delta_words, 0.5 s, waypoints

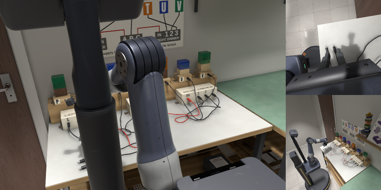R -251 522 724, -37 91 -19, -47 -1 88, 24. Base. Camera 621, -2 43 90, 100 5 0

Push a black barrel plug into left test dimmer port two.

R left 9 down 75 near 4 cw 2 B500500500
